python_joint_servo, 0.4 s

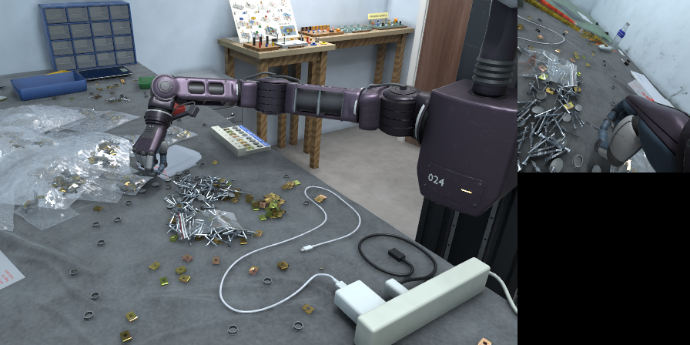R joints 83 72 -72 46 113 -78 -53, 487 -519 53, -4 8 -100, 89 45 0, 0, tips 15 33 90, 16 45 91, 6 38 54, -8 36 47, -19 35 44. Torso joints 441. Base. Camera 899 302 512, -59 -67 -45, -75 66 1
arm.servo_j([1.449, 1.250, -1.260, 0.809, 1.972, -1.360, -0.927])
arm.gripper.move(0.000)
arm.move_thumb(0.015, 0.033, 0.090)
arm.move_index(0.016, 0.045, 0.091)
arm.move_middle(0.006, 0.038, 0.054)
arm.move_ring(-0.008, 0.036, 0.047)
arm.move_little(-0.019, 0.035, 0.044)
torso.move(0.441)
base.move(0.000, 0.000, 0.000)

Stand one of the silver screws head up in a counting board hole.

arm.servo_j([1.646, 1.411, -1.335, 1.004, 1.878, -1.389, -0.912])
arm.move_thumb(0.015, 0.036, 0.089)
arm.move_index(0.016, 0.041, 0.089)
arm.move_middle(0.006, 0.037, 0.054)
arm.move_ring(-0.008, 0.035, 0.048)
arm.move_little(-0.018, 0.034, 0.044)
